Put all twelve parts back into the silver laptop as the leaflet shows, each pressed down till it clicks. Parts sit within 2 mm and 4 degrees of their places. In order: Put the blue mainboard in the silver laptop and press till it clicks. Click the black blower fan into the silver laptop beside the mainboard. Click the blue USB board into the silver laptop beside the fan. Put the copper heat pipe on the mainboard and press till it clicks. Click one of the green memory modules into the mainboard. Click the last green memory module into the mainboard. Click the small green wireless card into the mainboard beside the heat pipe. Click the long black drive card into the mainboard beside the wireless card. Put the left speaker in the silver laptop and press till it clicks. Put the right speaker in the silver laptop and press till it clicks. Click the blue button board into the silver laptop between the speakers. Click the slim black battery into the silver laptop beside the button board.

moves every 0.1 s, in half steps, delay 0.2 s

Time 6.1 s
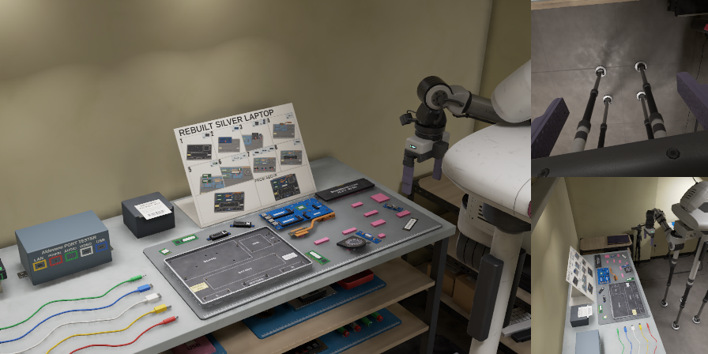C526 R595674596498600500575501566110e680650597

hold
R500494500
R500482500e500482500
R500464500e500464500
R500452500e500454500
R500450500e497454499
R500456500e498458501
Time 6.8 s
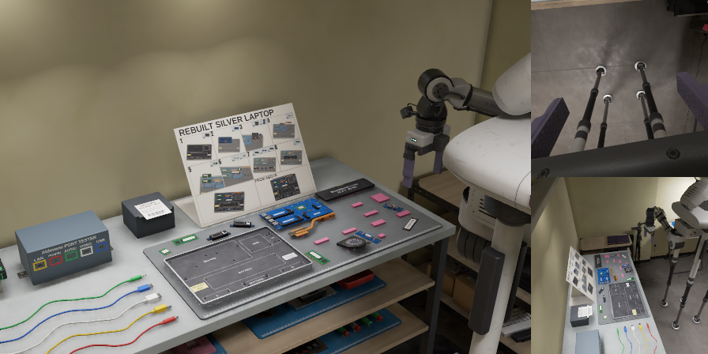C526 R595668596498600500575501566110e680646597

R500462500e500460500
R500472500e503466501
Re503482501
hold
hold
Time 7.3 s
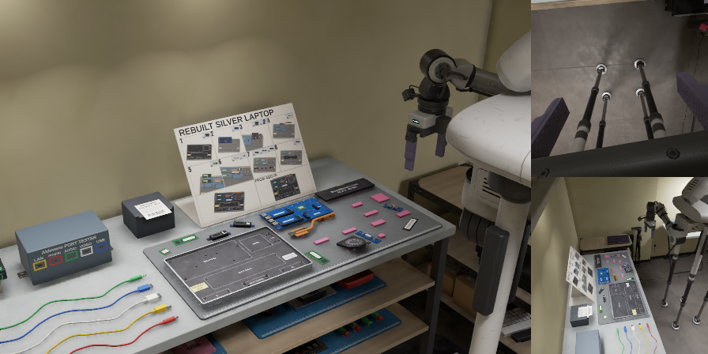C526 R595658596498600500575501566110e680634597

hold
hold
B501501500
B505507500
B510515500
B514520500
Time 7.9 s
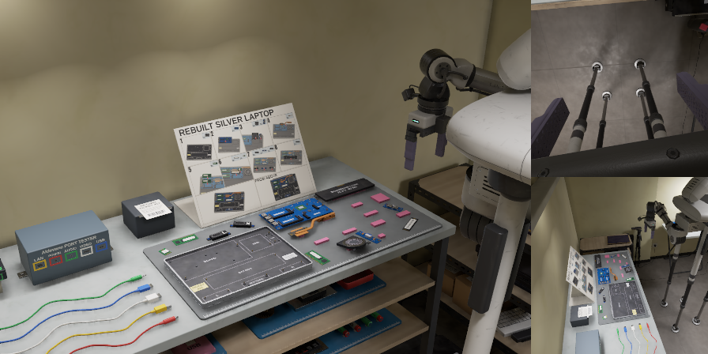C526 R595658596498600500575502566110e680634597

B514519500
B508512500
hold
hold
hold
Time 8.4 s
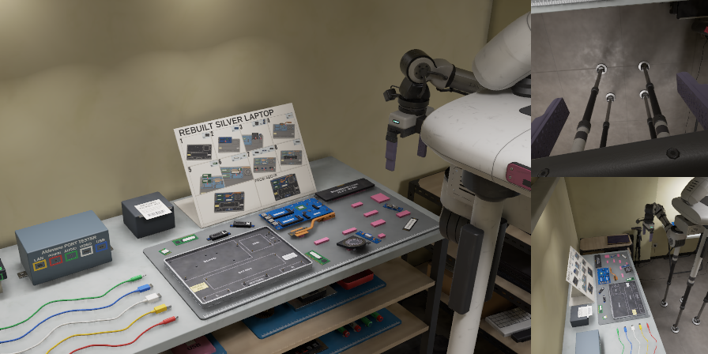C526 R584658596498600500575501566110e670634597

hold
hold
hold
R486502517507502506500
R466508537515504513500
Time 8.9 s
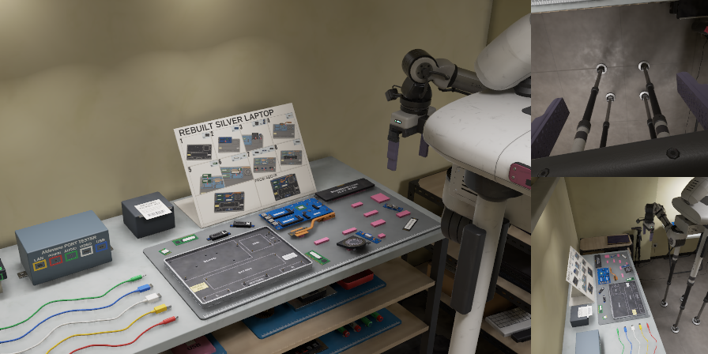C526 R585658596498600500575501566110e670634597

R452514555521506517500
R442518566526508519500
R437520573527508521500
R434524576527506521500
R434530576529508520500
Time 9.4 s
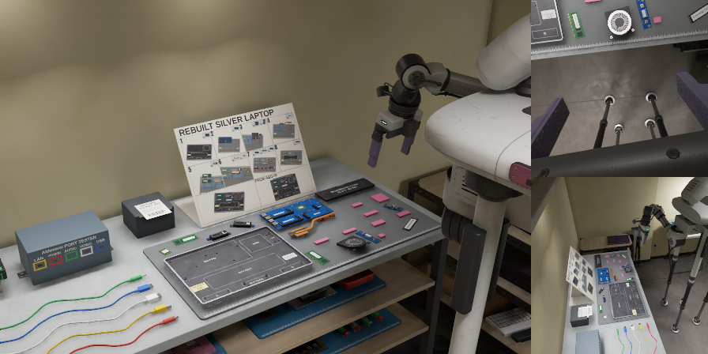C526 R574661608486598517578501562110e668635600

R435534574530508522500
R439534569530506522500
R447534562529506520500
R460532547525506515500
R472528530519506513500
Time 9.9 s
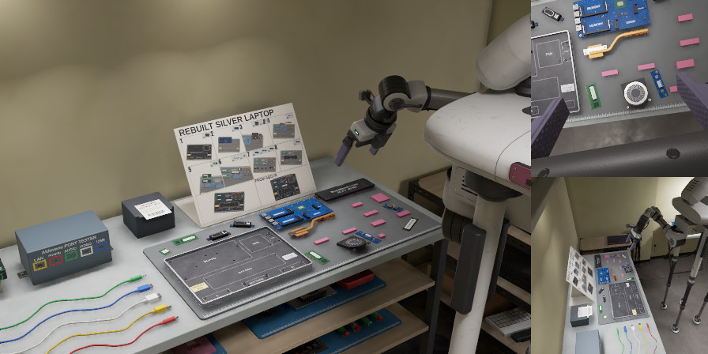C526 R557670628471586542582500557110e663638606

R485516516
R495504504503500503500
R500500500
hold
R499502503500498500460
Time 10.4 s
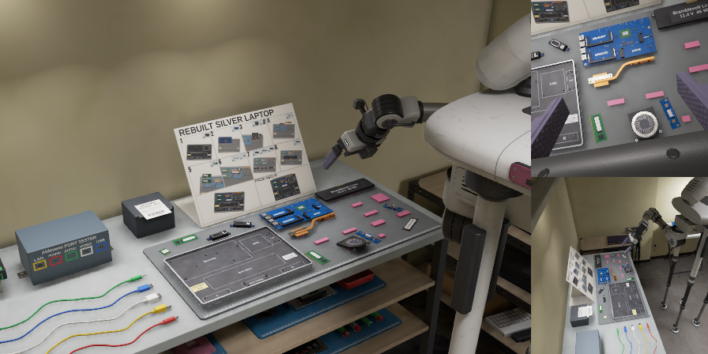C526 R552675634466578552584500555110e662641608

R492506510500490500460
R482510519500480500460
R471518529500472500500
R465524534500466500500
R462530537500464500460
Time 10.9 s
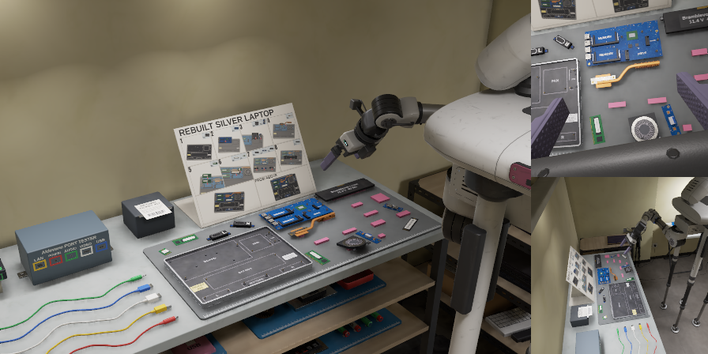C526 R549676637461578548578500563106e662644609

R461532540500462500460
R463534539500462500460
R462538537501464502463
R464540536503464501500
R465540534502464499500
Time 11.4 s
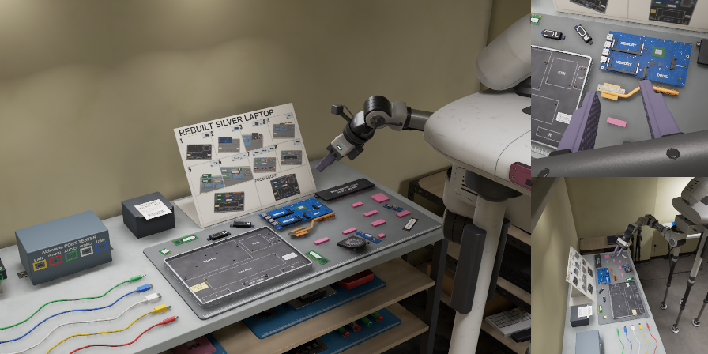C526 R539685647447579532552500585034e658656614

R467542533502464499500
R468544532500464500500
R470546531500464500500
R472546530502462499500
R473548528502462499500
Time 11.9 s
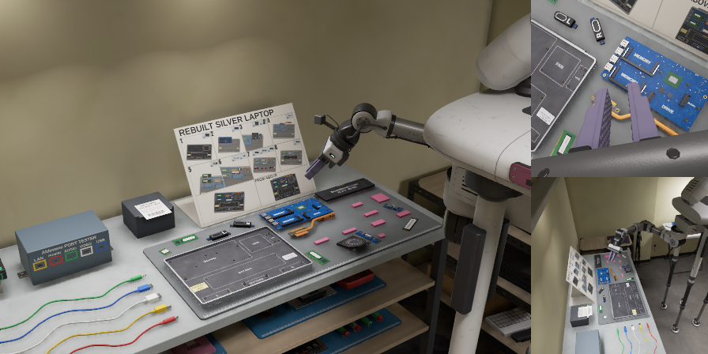C526 R530696656440579513521500598018e651668620

R473550528500464500500
R475552527500464500500
R476554524502464499500
R480556523502464499500
R481556522502464499500
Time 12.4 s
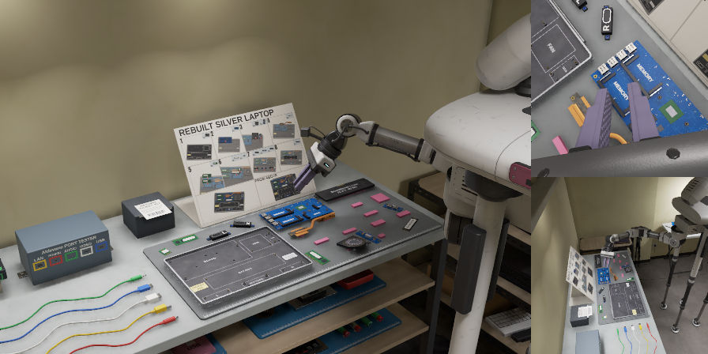C526 R522710664439579491486500599018e638678624

R484554518502464499500
R488550512500464500500
R493542508500470500500
R496530506500476500500
R497516503
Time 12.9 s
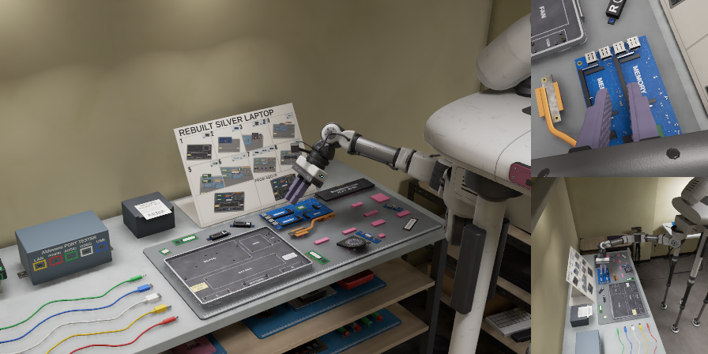C526 R518724668445579472454499589018e622685627

R498506501502496499500
hold
hold
R498508501
R498516501
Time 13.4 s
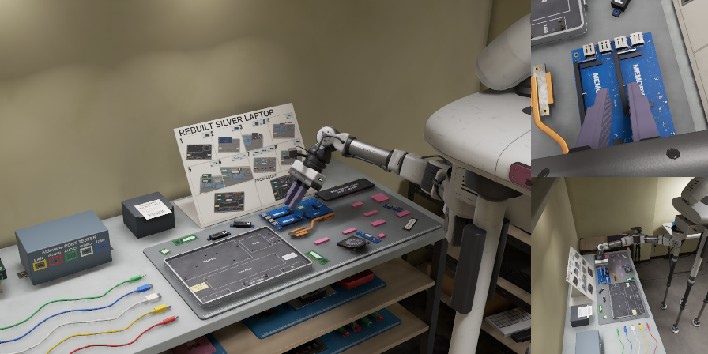C526 R517727669448579468447499585018e616686628

R498522501
R498520501
R499516498
R499510498
hold
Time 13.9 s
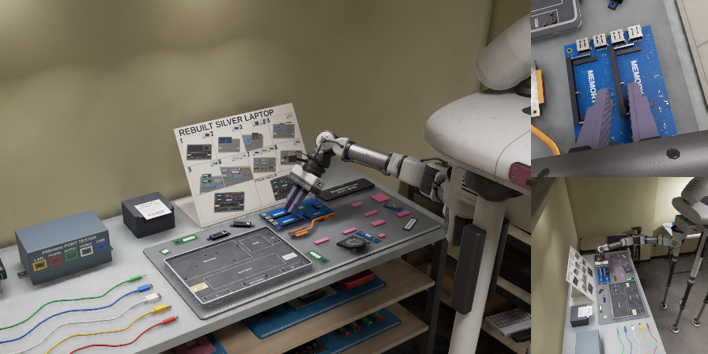C526 R517732669448579468447499585018e615688627

hold
R500500500500500500482
hold
hold
hold
hold
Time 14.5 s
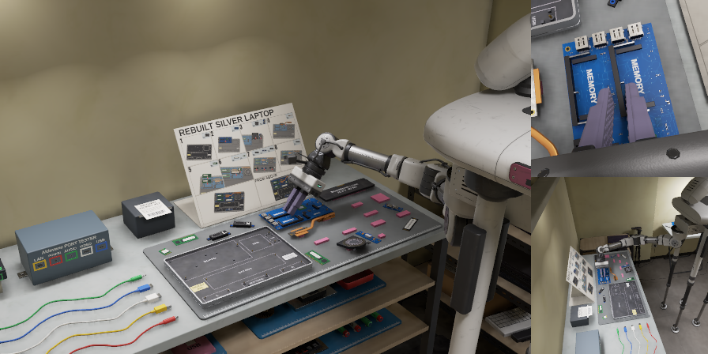C526 R517733669448579468447499585007e615688627

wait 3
R500478500
R499458498
R483454481
R463462462
R446470443
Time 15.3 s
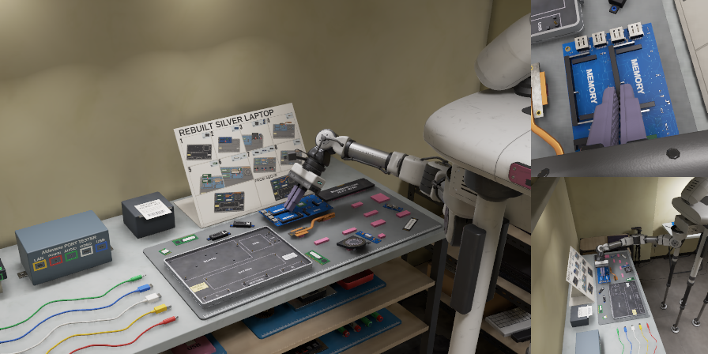C526 R517728669448579468447499585004e616686628

R436476432
R429480427
R428484425
R428490425
R429494427
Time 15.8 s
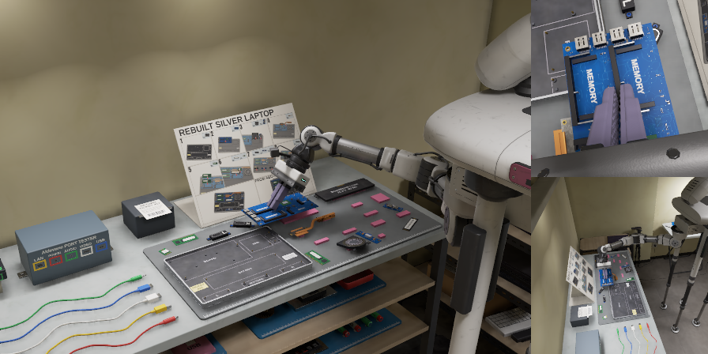C526 R502721654448579468447499585004e612683628

R428496425
R430500424
R430502424
R429504427
R429508427
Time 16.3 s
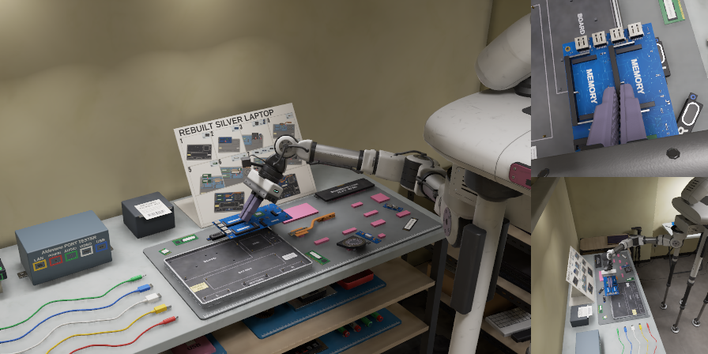C526 R483719633448579468447499585004e601682628

R432512428
R436516432
R441518439
R454520453
R467520467
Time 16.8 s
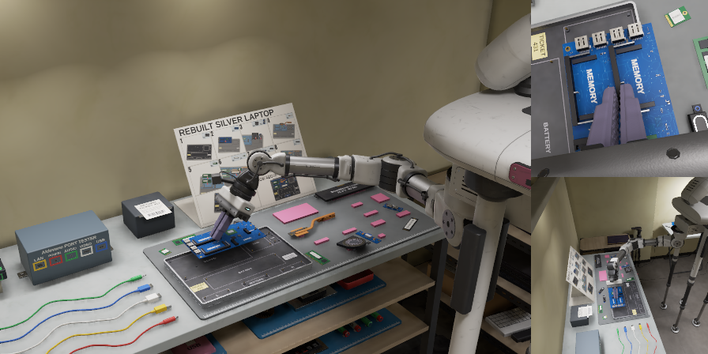C526 R464722614448579468447499585004e585682625

R484512483
hold
hold
R502498499498500501500
hold
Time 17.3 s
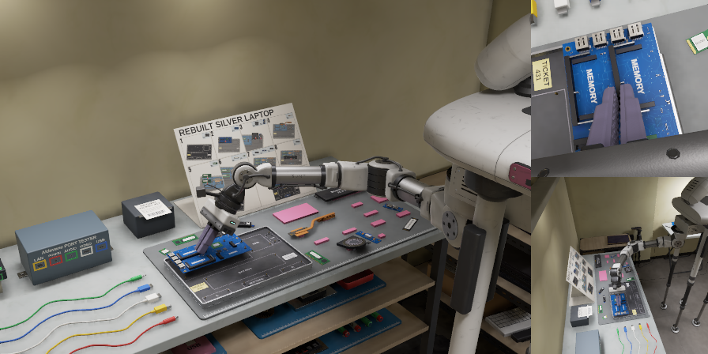C526 R457726606448579468447499585004e578683623

R500504500
R499514498
R499518498
R500516500
R500512500
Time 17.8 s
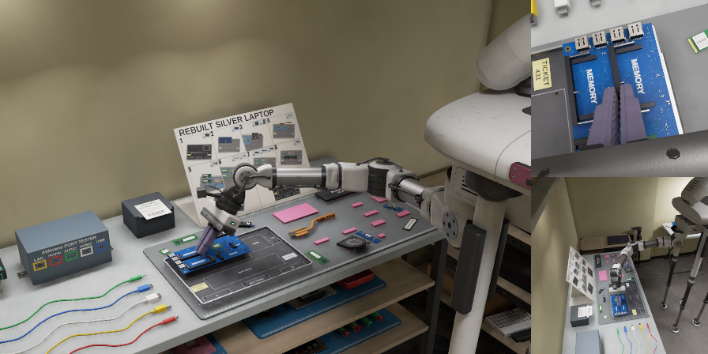C526 R457727605448579468447500585004e578684623

R500510500
R500508500
hold
hold
R499514498
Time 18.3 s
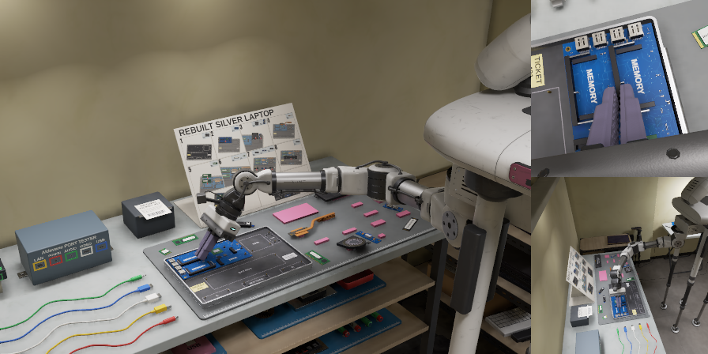C526 R456731605448579468447500585004e578686622

R497526497
R494536496e494524492
R493544494
R493544494
R493544494
hold
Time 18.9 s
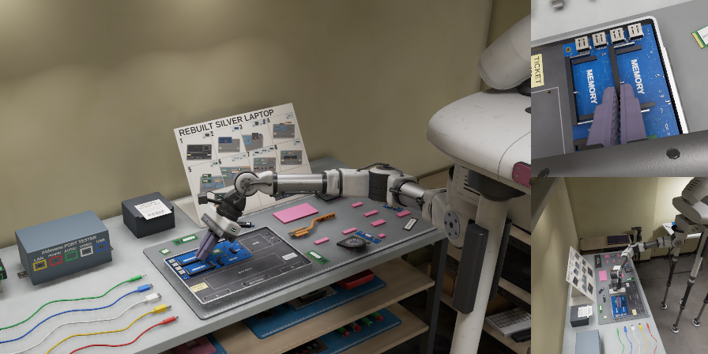C526 R457731605446578467447499585005e578688622

hold
R497520499
R500500500502500495500
R502496499
hold
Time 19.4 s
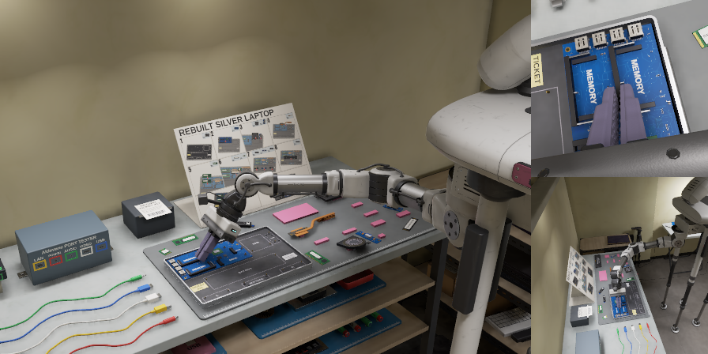C526 R456732605446578467447499585004e578688622

hold
R500496500500500500510
R500496500500500500509
hold
hold
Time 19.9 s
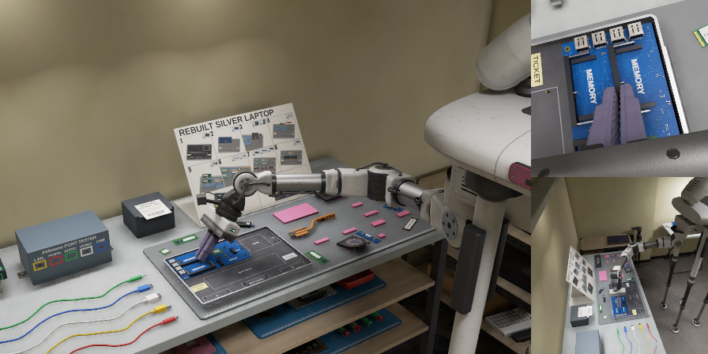C526 R456732605447579468447499585004e578687622

hold
hold
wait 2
R500484500
R505466502500500500540
R529462506499498498540
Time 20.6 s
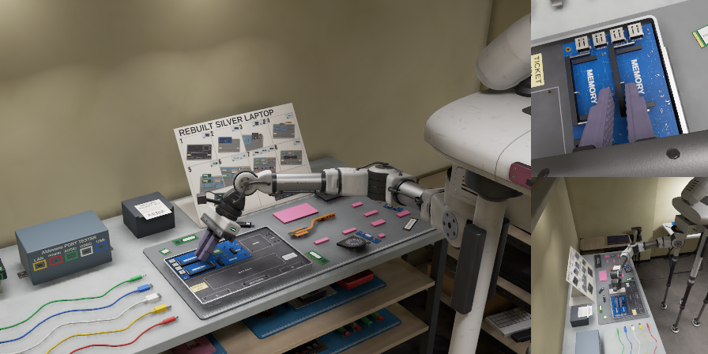C526 R457731605448579468447499585013e578687622

R558468511498498496540
R583474517496498495540
R598478521494496496540
R605484523494496496528
R607488522494496496500
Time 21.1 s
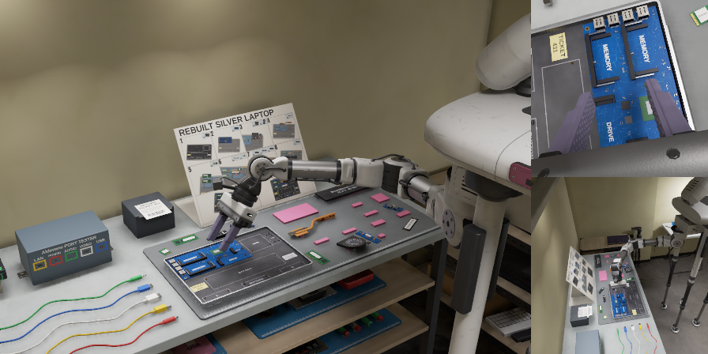C526 R470722608450579466446502584060e588683626

R607490522495496494500
R607494524495494494500
R607496524493494494500
R607498524493496494500
R607500522495496494500
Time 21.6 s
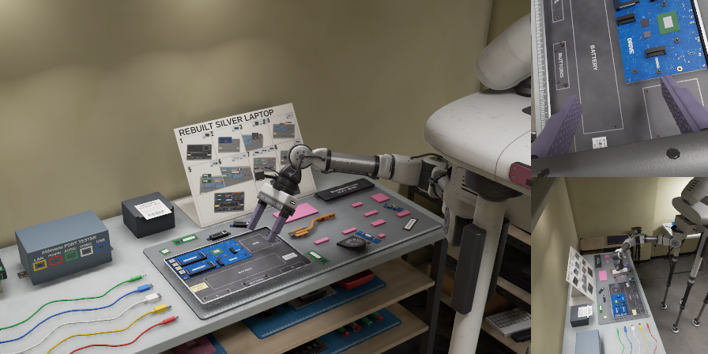C526 R499719615454580460443508582080e613684628

R607504522496496495500
R607506524496496495500
R607508524495496494500
R607512522495494494500
R605514523495494494500e567512467
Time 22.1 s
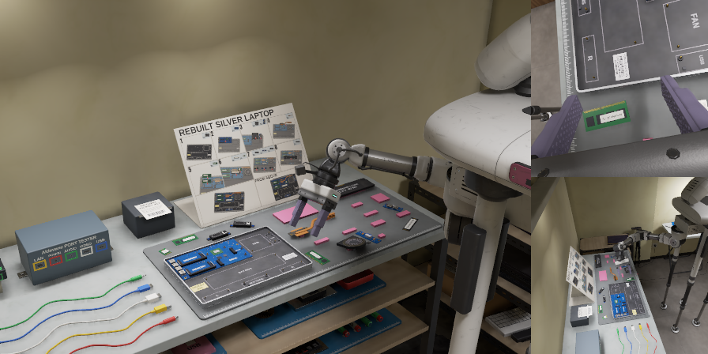C526 R528720621459580456441514580080e637686623

R600518522495496494500e558514467
R591520520495496494500
R570522514496496495500
R549520511496498495500
R525512506
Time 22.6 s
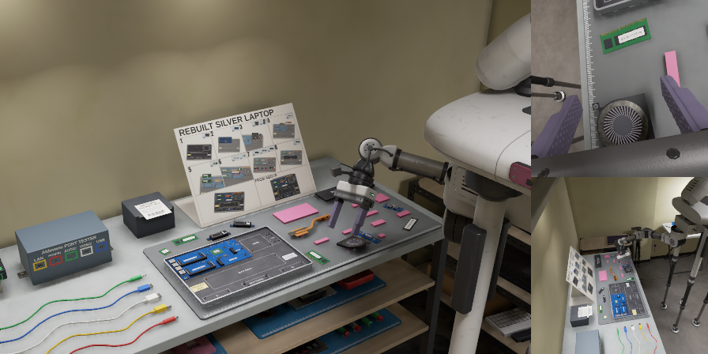C526 R555724627465579451439521577080e654689615

hold
hold
R503516501502498504500
R505530502502498505500
R504530500
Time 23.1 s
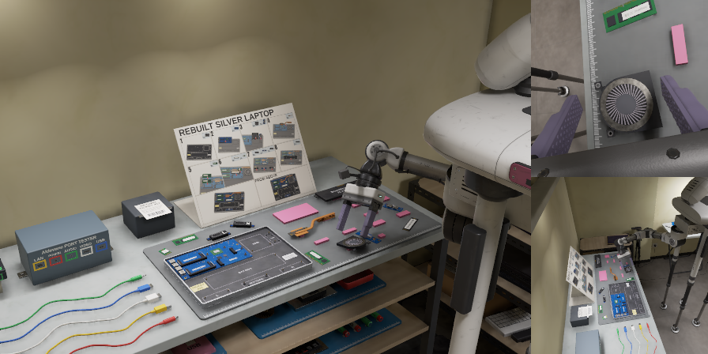C526 R559726628466579449439522576080e657689612

R501522497501500502500
R501516497
R502510499
hold
hold
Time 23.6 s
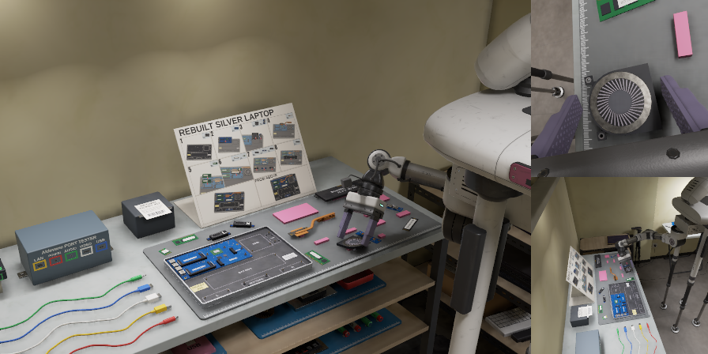C526 R560733627464579450438520576080e659694610

R500500500500500500460
R500500500500500500460
R500500500500500500460
hold
R500500500500500500460
R500500500500500500460
R500500500500500500490
R500500500500500500490
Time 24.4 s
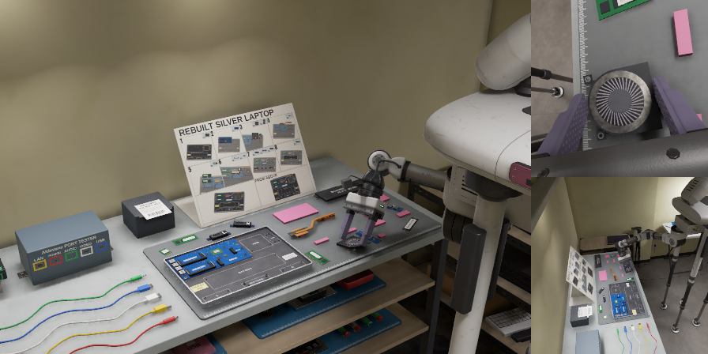C526 R560733628464579450438520576066e659694610

R500500500500500500490
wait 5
R499482503
R495462502
R472456502503500501500
R445460501503502503500
R419466502506504504500
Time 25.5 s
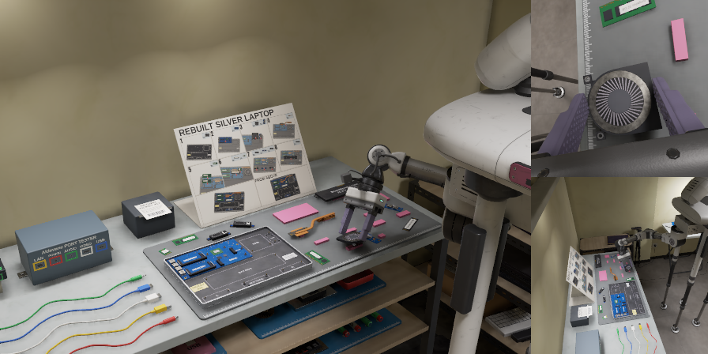C526 R559728628464579450438520576065e658692611

R403472500507506506500
R394482500507506506500
R391488501509506505500
R391494501509506505500
R391500501509506505500
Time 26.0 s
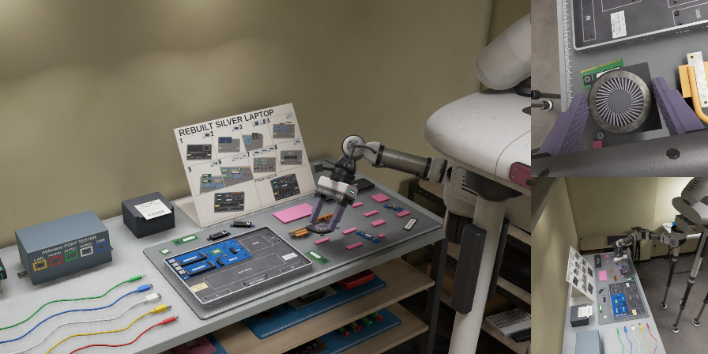C526 R535721628460580456440513579065e645687620

R391506501507506506500
R393512501507506506500
R400520502509506505500
R410524501509506505500
R433526502509506505500
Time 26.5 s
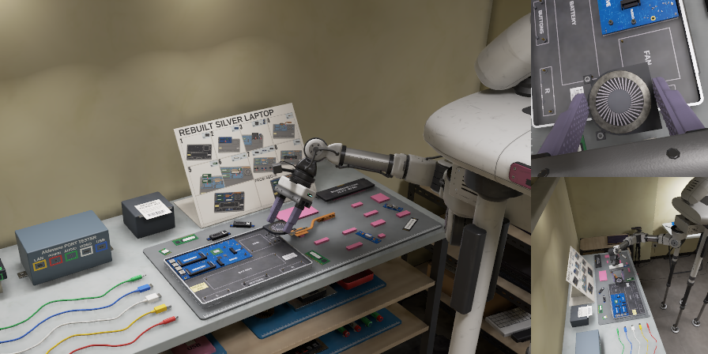C526 R506722628455581463443505582065e622685627

R452526502506504504500
R477516502
R494506501
hold
hold
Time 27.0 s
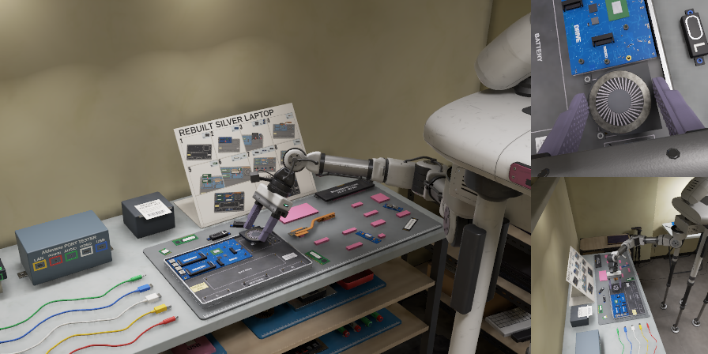C526 R492727628451582469446500584065e609686628

R500512500
R499524503
R499524503
R500514500
R499510498
R500510500
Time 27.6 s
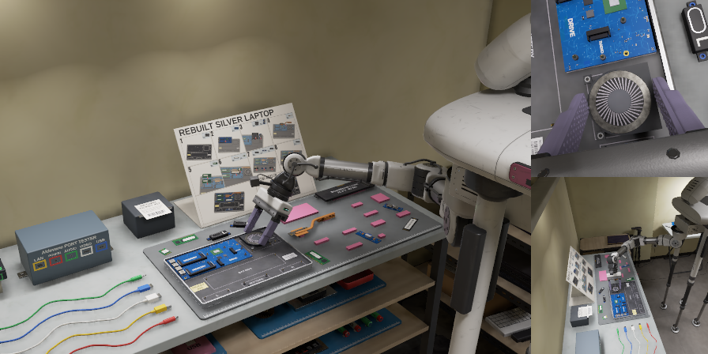C526 R492731629451582469446500584065e609688627

hold
hold
R499510498
R499516498
R497522497
R497526497
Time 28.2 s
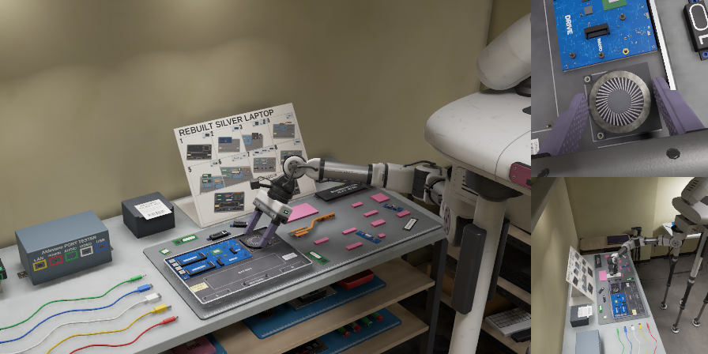C526 R492732629451582469446500584065e609689627

hold
hold
R499512498
R500500500
R500498500
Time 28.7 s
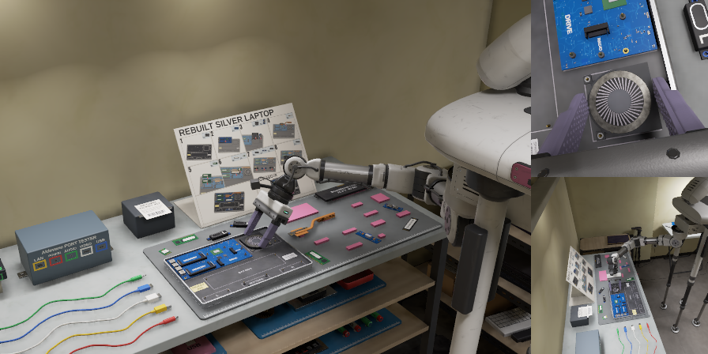C526 R492733629451581469446500584065e609689627

hold
hold
R500496500500500500510
R500496500500500500505
hold
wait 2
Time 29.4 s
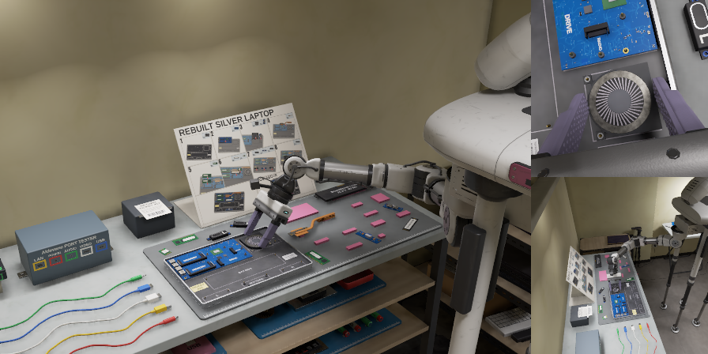C526 R492733629451582469446500584065e610689627

hold
hold
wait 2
R500484500
R503466503500502500460
R524458513500510500460
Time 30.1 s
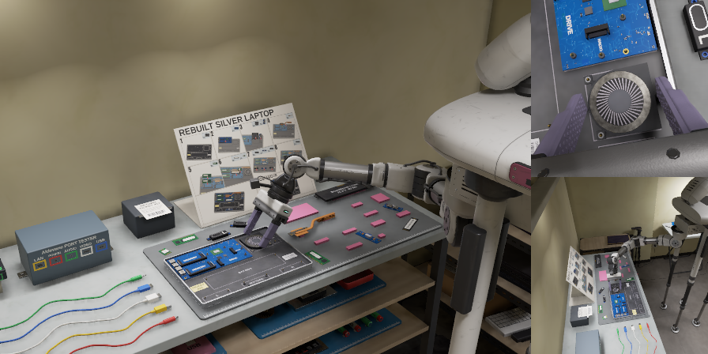C526 R492732629451582469446500584070e609689627

R547458527500518500460
R571462540501524502460
R586464549501528502500
R592470553498530501500
R595478554498530501500
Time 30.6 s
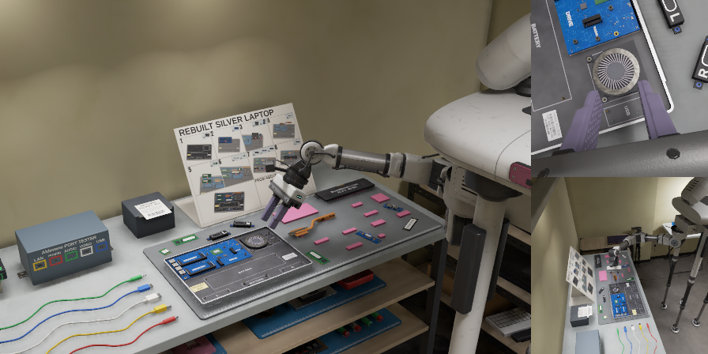C526 R504721635447581477459499591031e620684628

R595484554498530501500
R597486555500530500500
R597490555501530502500
R597494555501530502500
R597496555498530501500
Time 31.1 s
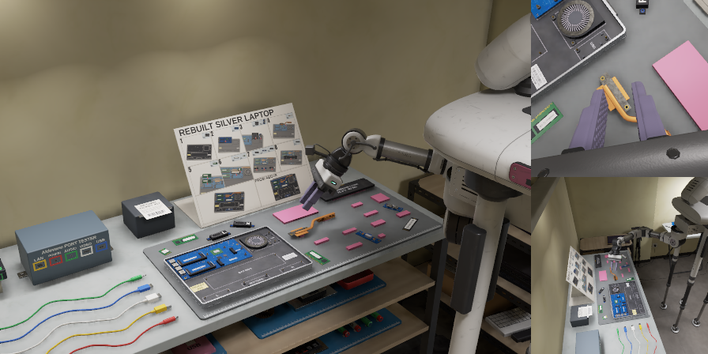C526 R530716650441581493487499599026e645682621

R597498555498530501500e561506459
R597500555500530500500e557510456
R598502556501530502500e553506456
R598504556501530502500e550506455
R599510554500530500500
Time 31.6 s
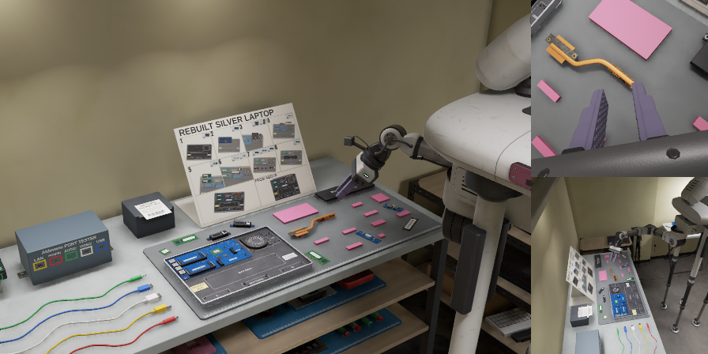C526 R557715665441580509515500599026e664683609

R599512554500530500500
R597514555500530500500
R592516553501530502500
R584518545501530502500
R567520536500526500500
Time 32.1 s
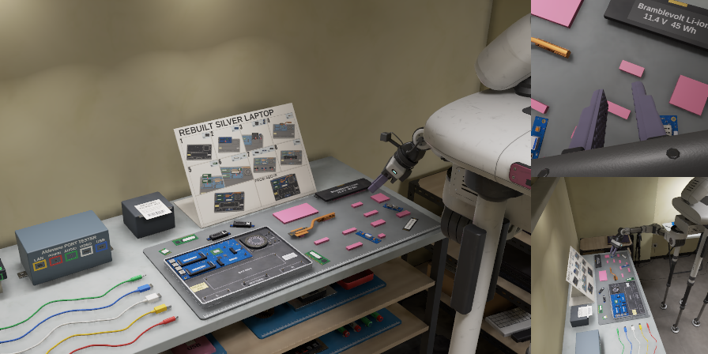C526 R583718680445579526542500591026e675684598

R547518527500518500500
R525512515500510500500
hold
hold
hold
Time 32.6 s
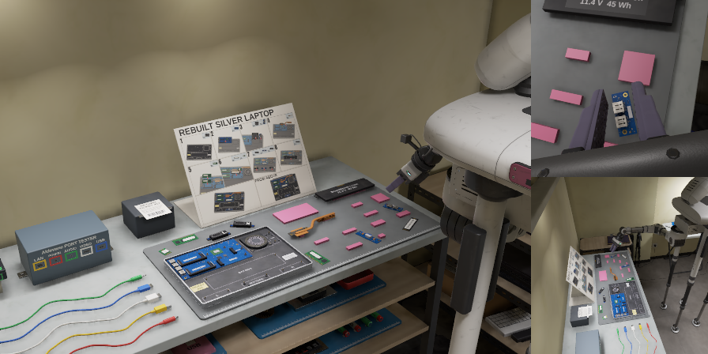C526 R597722687449579535557500582026e679686593

R500498500502510499519
R500496500500522500500
R500496500500530500500
R500496500500534500500
R499498498500536500500
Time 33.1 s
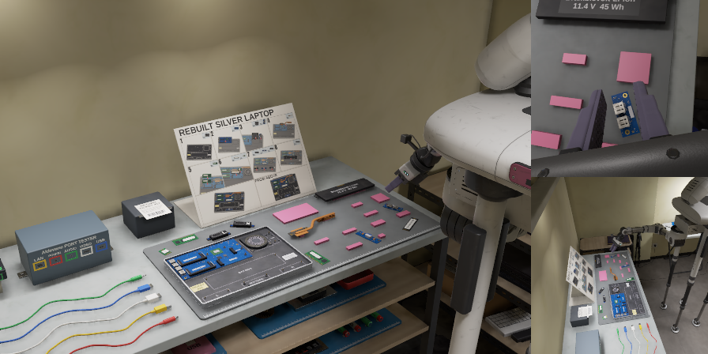C526 R597721687453579540566500575036e680685592

R501500497500538500500
R501502497500538500500
R501502497500536500500
R501504497500536500500
R501504497501536502500
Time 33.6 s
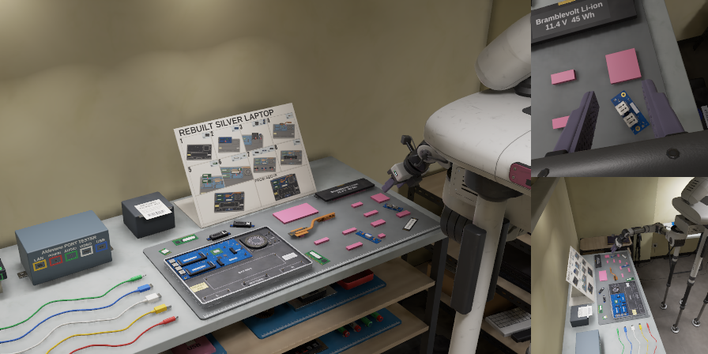C526 R597721686470579554587500549045e681683592

R501504497501536502500
R503506497500538500500
R504508498500538500500
R504508498500536500500
R505508498500536500500
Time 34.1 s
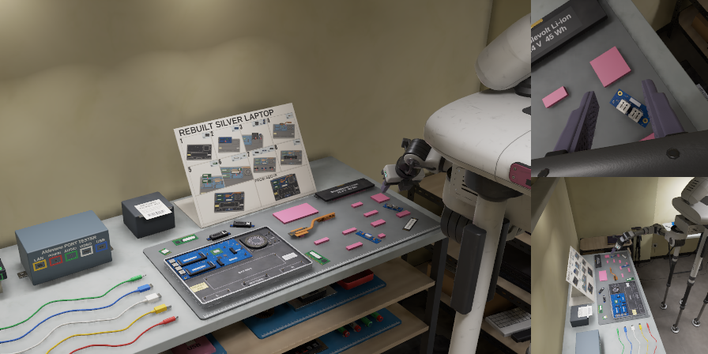C526 R598723685490578561599500516045e677685596

R504508498500536500500
R504508498500536500500
R505508498500536500500
R505508498500536500500
R505506498499536498500e470502527
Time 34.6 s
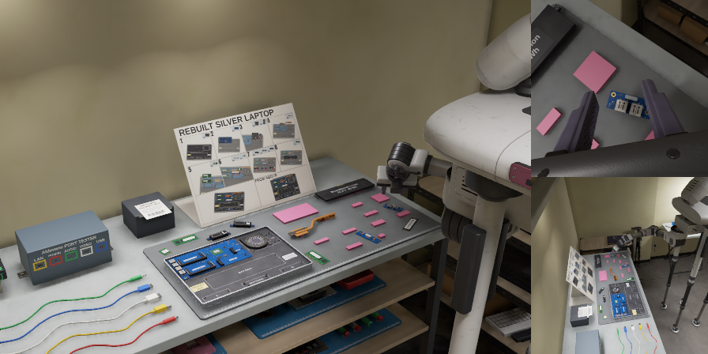C526 R599725685510578562599501483045e671687602

R505506498499536498500
R505508498500536500500e471484529
R503508497500530500500e479470525
R504504498500524500500e485466520
R502502499498514501500
